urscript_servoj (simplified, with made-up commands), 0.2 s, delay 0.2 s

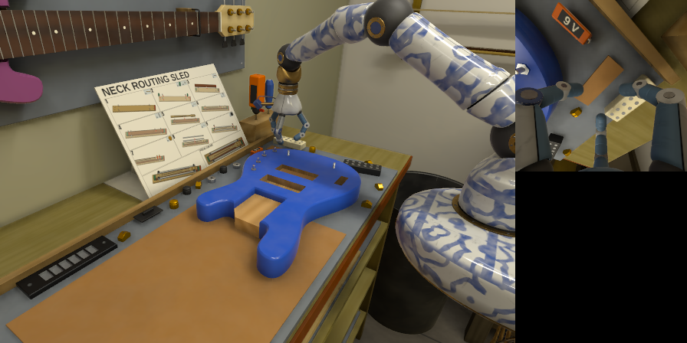R joints 4 54 -18 65 16 64 57, 636 -140 57, 0 0 -100, 19 -98 0, 57, tips 0 -36 138, 31 19 138, -31 18 138. Torso joints 591. Base. Camera 135 755 459, 50 -74 -45, -82 -57 3
servoj([0.0751, 0.9398, -0.3102, 1.1330, 0.2751, 1.1086, 0.9927])
rq_move(153)
set_thumb([0.000, -0.036, 0.138])
set_index([0.031, 0.019, 0.138])
set_middle([-0.031, 0.018, 0.138])
set_torso([0.591])
set_base([0.000, 0.000, 0.0000])

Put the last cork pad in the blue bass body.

servoj([0.0537, 0.9526, -0.3426, 1.1490, 0.3142, 1.0842, 1.1597])
rq_move(152)
set_thumb([0.000, -0.037, 0.138])
set_base([0.000, 0.000, -0.0005])
